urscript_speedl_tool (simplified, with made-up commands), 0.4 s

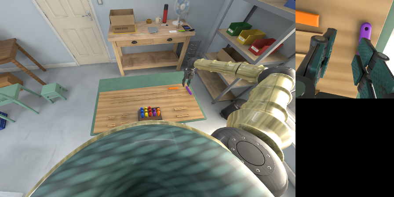R 392 764 683, 2 99 -15, 100 -2 -1, 36. Base. Head -15 57. Camera 855, 0 83 55, 100 0 0

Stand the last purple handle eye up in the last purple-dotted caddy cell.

speedl(in_tool([0.060, 0.078, 0.013, 0.01, 0.31, -0.62]), a=5)
rq_move(172)
set_base([0.000, 0.000, 0.000])
set_head([0.00, 0.00])
